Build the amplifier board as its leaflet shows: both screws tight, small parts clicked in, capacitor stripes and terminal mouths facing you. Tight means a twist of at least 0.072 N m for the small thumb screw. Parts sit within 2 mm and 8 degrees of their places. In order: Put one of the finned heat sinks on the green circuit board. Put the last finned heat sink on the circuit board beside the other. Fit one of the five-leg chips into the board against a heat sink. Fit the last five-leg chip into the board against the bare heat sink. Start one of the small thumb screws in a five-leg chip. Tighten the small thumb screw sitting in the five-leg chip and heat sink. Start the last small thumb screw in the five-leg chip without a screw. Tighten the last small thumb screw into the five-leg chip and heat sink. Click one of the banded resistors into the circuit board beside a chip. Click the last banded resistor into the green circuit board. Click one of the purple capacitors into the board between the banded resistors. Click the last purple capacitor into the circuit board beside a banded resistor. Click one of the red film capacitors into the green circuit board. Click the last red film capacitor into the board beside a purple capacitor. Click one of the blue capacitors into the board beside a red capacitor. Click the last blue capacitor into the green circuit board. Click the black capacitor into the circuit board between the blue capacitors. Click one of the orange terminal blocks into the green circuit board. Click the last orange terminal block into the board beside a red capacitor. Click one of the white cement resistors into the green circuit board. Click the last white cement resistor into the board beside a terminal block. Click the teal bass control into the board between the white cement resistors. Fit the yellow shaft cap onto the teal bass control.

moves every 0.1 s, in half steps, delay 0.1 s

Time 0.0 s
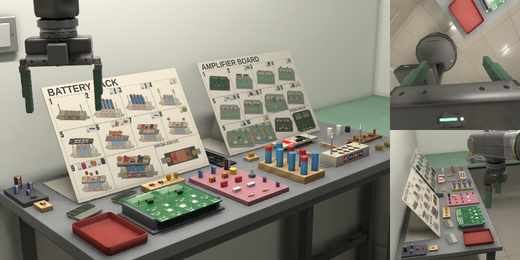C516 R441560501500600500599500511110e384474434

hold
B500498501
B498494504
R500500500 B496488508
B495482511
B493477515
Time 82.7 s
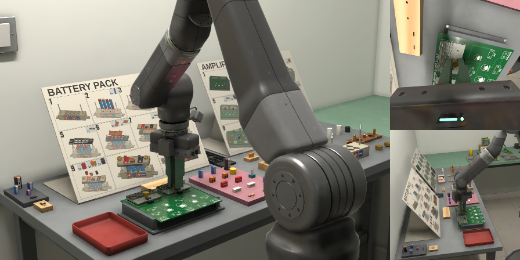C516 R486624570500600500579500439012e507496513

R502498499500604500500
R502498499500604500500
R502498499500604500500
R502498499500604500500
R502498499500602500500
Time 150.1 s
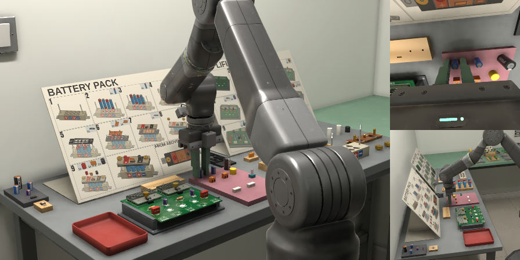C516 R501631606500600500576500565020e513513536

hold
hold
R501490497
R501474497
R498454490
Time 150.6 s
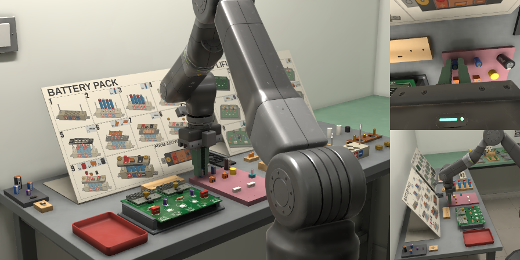C516 R502629606500600500576500565011e514512535

R494440474
R486444451
R478464427
R473482409
R473492403
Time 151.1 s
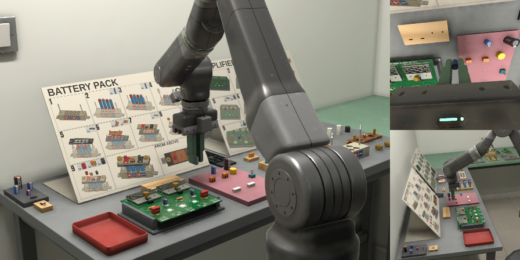C516 R498617594500600500576500565011e514502525

R473496403
R473498403
R473500403
R473498403
R474498405
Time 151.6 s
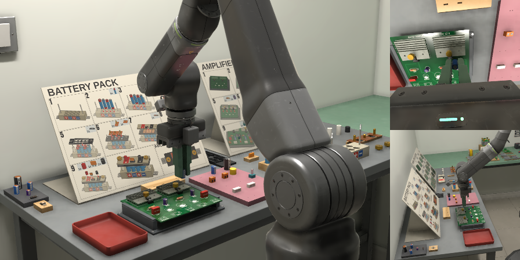C516 R490617567500600501576499565011e512492509

R474500405
R478508414
R483522431
R489530457
R495532483
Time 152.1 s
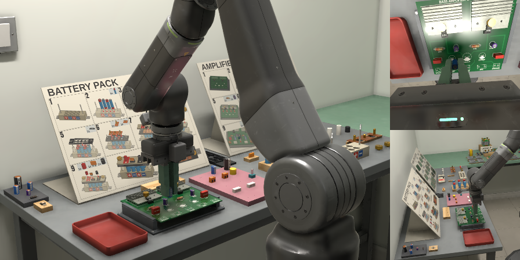C516 R484620545500600501576499565011e509487497

R500522496
R502510499
hold
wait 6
R500500500
R500502500
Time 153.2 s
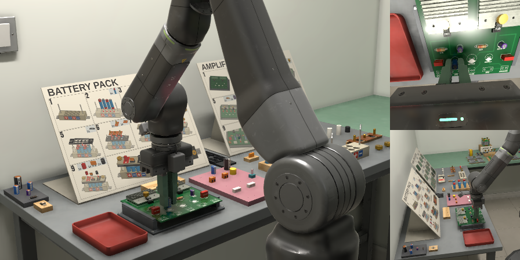C516 R483625544500600500576500565011e506489498

R500506500
R502508499
R502508499
R501510497
R501516497
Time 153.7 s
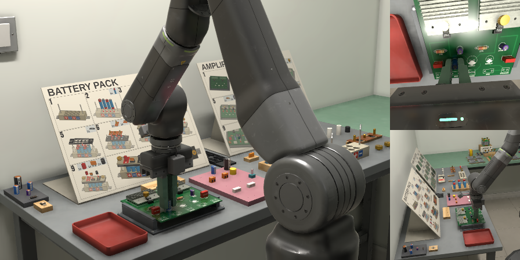C516 R483626545500600500576500565011e505490499

R501518497
R502510499
R502502499
R502500499
hold
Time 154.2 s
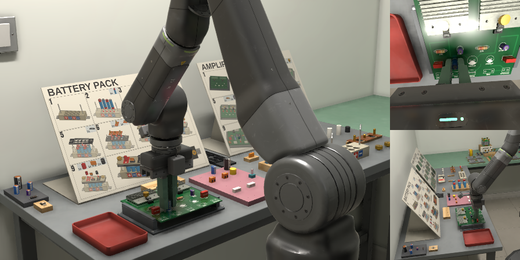C516 R483626545500600500576500565011e505490499

hold
R502500499500500500510
R502500499500500500509
hold
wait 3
R501488497
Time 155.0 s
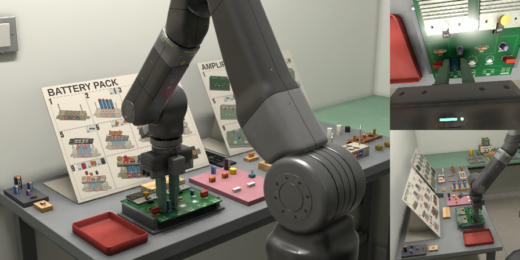C516 R483626545500600500576500565020e505490500

R501474497
R501454502
R502436506
R513444525
R527472560
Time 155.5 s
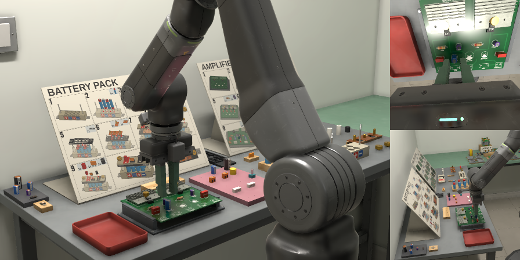C516 R484617545500600500576500565020e511486495

R533496586
R536508591
R537510589
R537508589
R535506590
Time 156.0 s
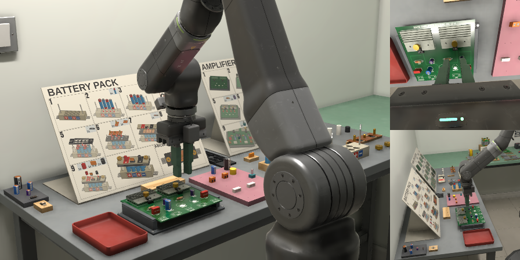C516 R492615567500600499576500565020e514490506

R534508588
R536508587
R537508589
R537508589
R534508588
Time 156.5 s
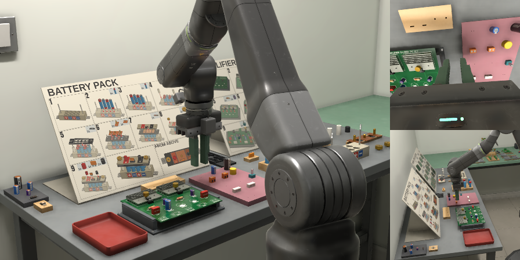C516 R502617592500600499576500565020e516499523

R531512580
R529520570
R521524550
R509526522
R502520504
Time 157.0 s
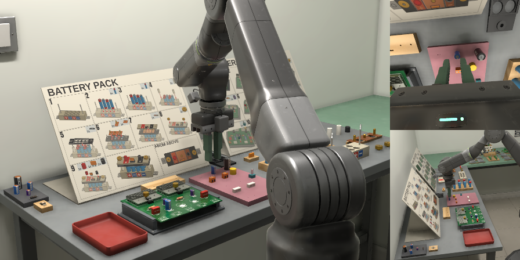C516 R510622613500600499576500565020e519512537

R501508497
hold
hold
hold
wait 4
R498510496
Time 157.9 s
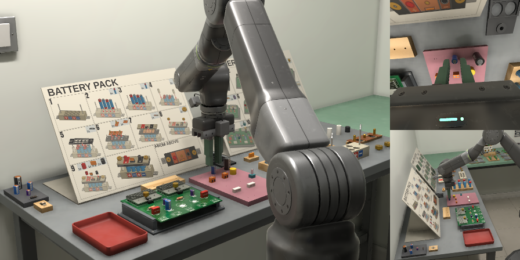C516 R510625614500600500576500565020e519513538

R498522496
R499524498
R501518497
R501510497
hold
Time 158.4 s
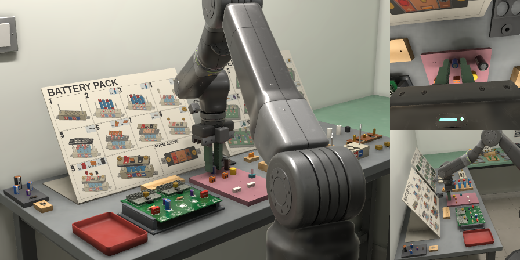C516 R510630614500600500576500565020e518516540

hold
R501498497501500502480
hold
hold
hold
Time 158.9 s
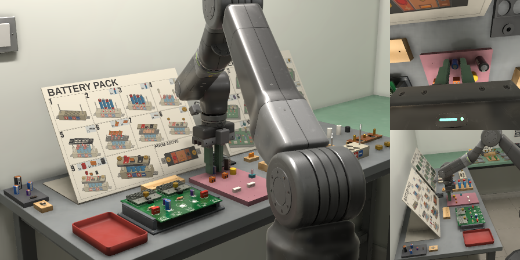C516 R510631614499600500576501565012e518516540

hold
hold
R499494498
R499480498
R500464496
R496450480
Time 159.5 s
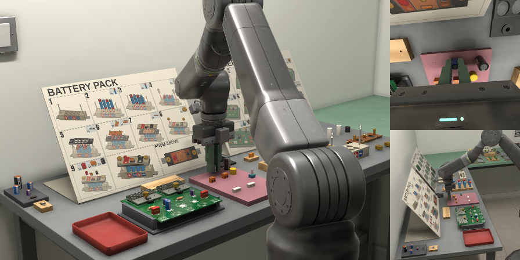C516 R510629614499600500576501565011e518515539

R492444460
R486454434
R482470414
R480480404
R479484403
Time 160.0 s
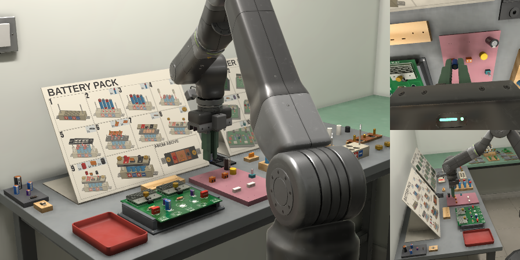C516 R507617598499600501576500565011e518499524

R479486403
R479486403
R479486403
R479486403
R479492403
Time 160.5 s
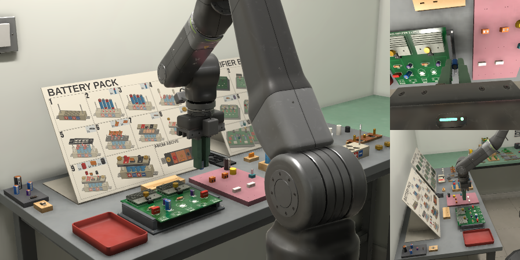C516 R501614574499600501576500565011e518490510

R480502411
R488530444
R495556478
R498554496
R502534499
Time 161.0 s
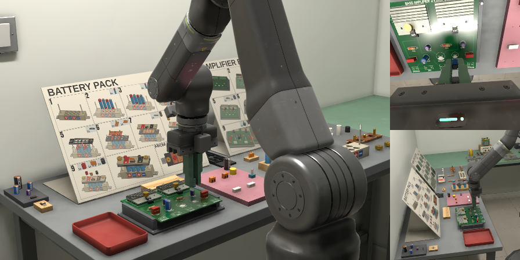C516 R497620556500600500576500565011e515487503

R502516499
hold
hold
hold
R501500497
R503502497
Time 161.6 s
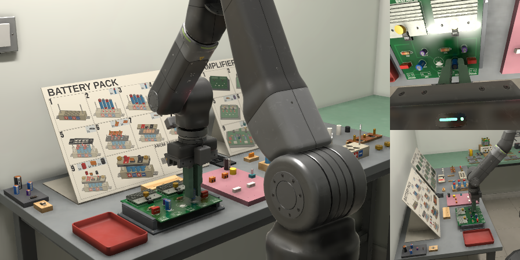C516 R497625556499600500576500565011e513490506

R501504497
R502506499
R502510499
R501510497
R501514497
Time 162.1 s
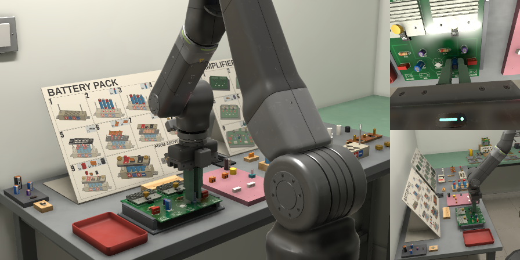C516 R497626556499600500576500565011e512490507

R501518497
R501508497
R501500497
R501498497
hold
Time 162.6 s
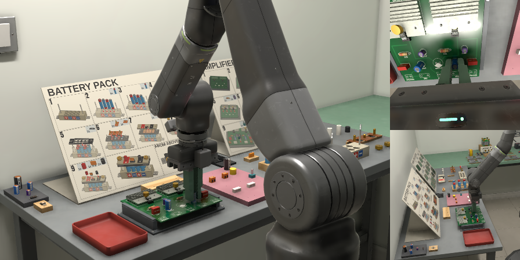C516 R497626556499600500576500565011e512491507

hold
R501498497500500500510
R501498497500500500509
hold
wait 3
R500488500
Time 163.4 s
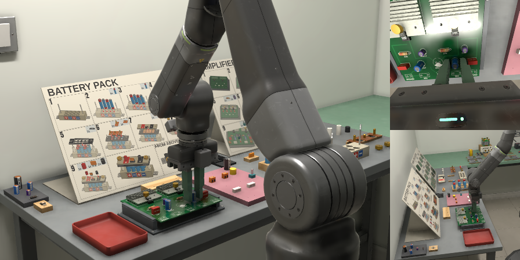C516 R497626556499600500576500565020e512490507

R502472499
R503452501
R505434507
R513442531
R524472568
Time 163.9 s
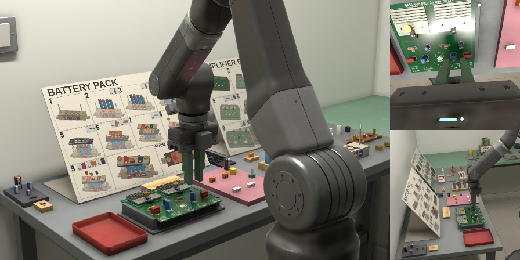C516 R498615558499600500576500565020e517486501

R531498591499500498505
R533508597
R533510597
R533510597
R533508595
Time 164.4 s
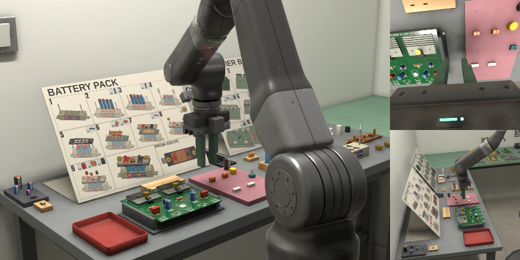C516 R506615583500600499576501565025e519493514

R534508594
R534508594
R533508595
R530510589
R529512581
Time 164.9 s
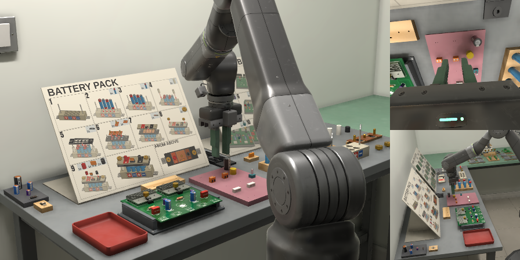C516 R516617610500600499576501565025e522506532

R523516560
R510522530
R504518509
hold
hold
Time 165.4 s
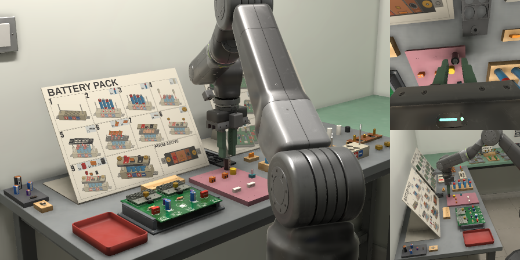C516 R520623622500600500576500565025e524516542

hold
R499512498
R499526498500498500500
R499528498
R501522497
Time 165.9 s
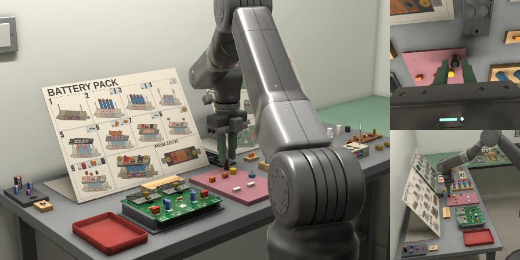C516 R519627622500600500575500566025e523518544

R501512497
hold
hold
R499498498502500499483
hold
hold
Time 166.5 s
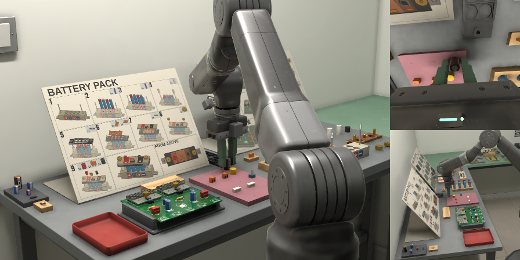C516 R519629622500600500575500566025e523519544

R501498497
hold
hold
R501494497
R501478497
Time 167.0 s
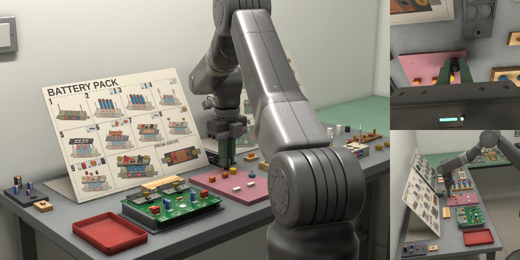C516 R519629622500600500575500566016e523519544

R500460494
R493442477
R484434457
R472448432
R463470409
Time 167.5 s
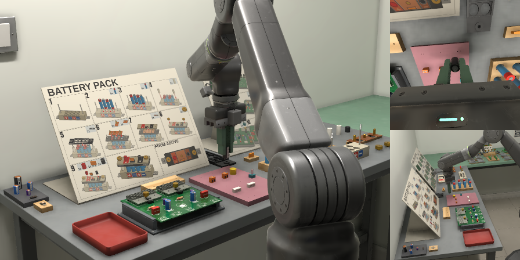C516 R518617617500600501575499566016e523511537

R461482399498500501500
R461486399
R461488399
R460488398
R460486398
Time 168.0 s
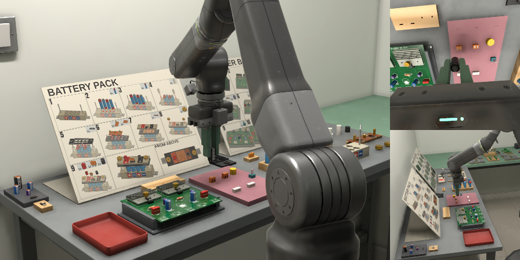C516 R507612591500600500575500566016e520496519

R461486399
R461488399
R460490398
R460494398
R463504405500502500500
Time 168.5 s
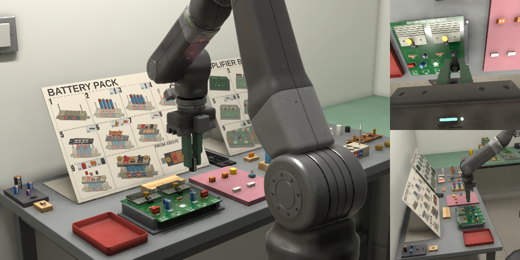C516 R496609563500600500575500566016e518486501

R477536440
R491564478
R499564498
R501542502
R502520499
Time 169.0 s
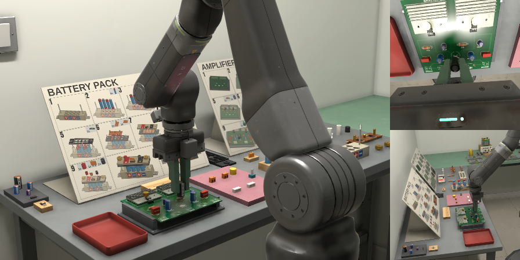C516 R490620550501600500576500565016e512487499

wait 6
R502500499
hold
hold
hold
hold
R500502500
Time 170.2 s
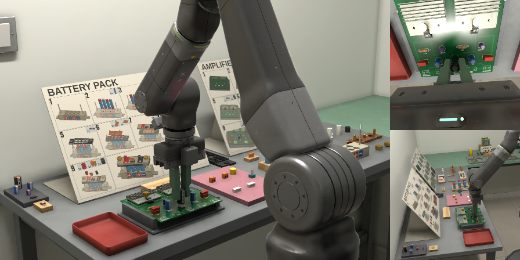C516 R490623550500600500576500565016e510488501

R500504500
R499506498
R501508497
R501510497
R501516497
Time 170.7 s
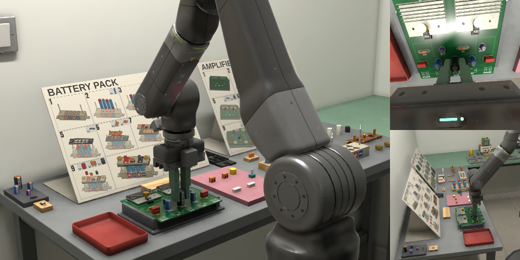C516 R490624551500600501576500565016e509489502

R501518497
R501510497
R502502499
R502500499
hold
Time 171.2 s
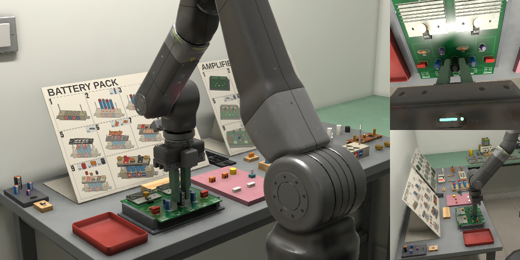C516 R490624551500600500576500565016e509489502

hold
R501500497500500500510
R501500497500500500509
hold
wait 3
R500488500
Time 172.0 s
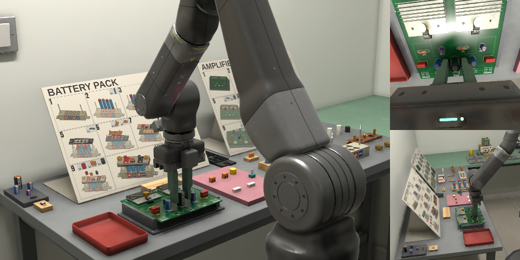C516 R490625550500600500576500565025e509489502

R500472500
R502452499
R503432503
R513440525
R525472561
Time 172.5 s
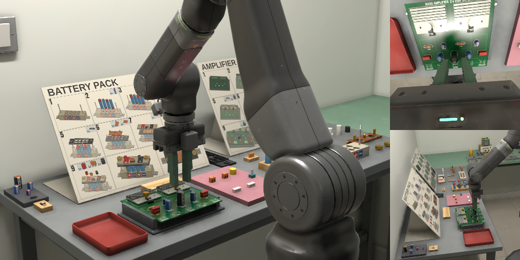C516 R491613552500600500576500565025e514485496

R536500587500500500497
R539512594
R538514592
R537514591
R537516589
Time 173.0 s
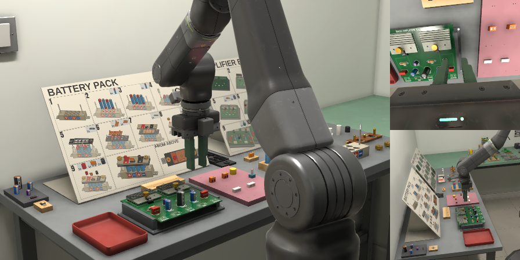C516 R501614578500600500576500565022e518492513

R537520589
R533528579
R525542561
R515546537
R506538515
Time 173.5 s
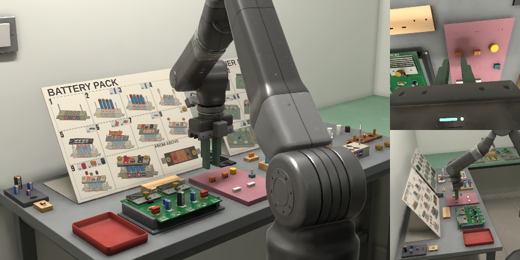C516 R509624598500600500576500565022e518504529

R500522500
R500510496
hold
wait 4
R498496496
hold
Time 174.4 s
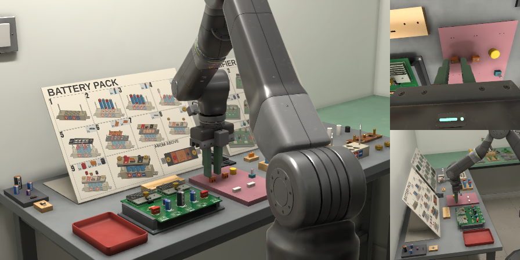C516 R509627598500600500576500565022e518505530

hold
hold
R499508498
R499518498
R501518497
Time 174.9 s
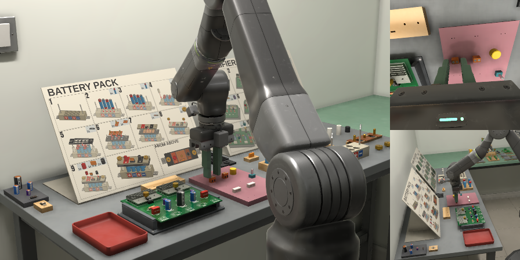C516 R509628598500600500576500565022e518505530

R501512497
R501508497
hold
hold
R499498498500500500484
hold
